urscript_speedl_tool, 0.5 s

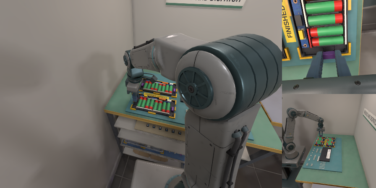R -27 459 423, 0 100 -1, -26 -1 -96, 23. Base. Camera 516, 0 72 70, 100 0 0

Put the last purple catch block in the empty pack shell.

speedl(in_tool([-0.001, 0.000, 0.019, 0.02, 0.01, 0.00]), a=5)
rq_move(215)
set_base([0.000, 0.000, 0.000])
